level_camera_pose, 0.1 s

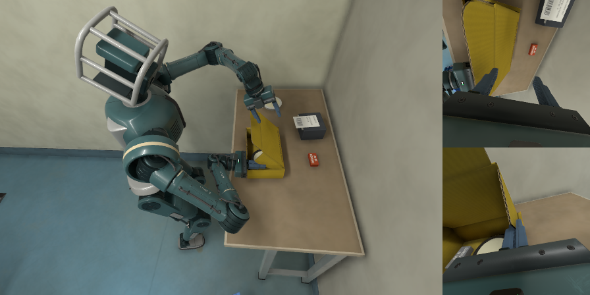R 118 872 560, 99 12 -4, -4 1 -100, 2. L 142 699 680, 41 89 -20, 90 -43 -7, 75. Base. Camera 965, -6 79 61, 100 7 0
R529718390599512496496501400002 L535675420541589480590457493075 B500500500

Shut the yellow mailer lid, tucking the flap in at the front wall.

R529718390599512496496501400000 L532678416531594483595468498075
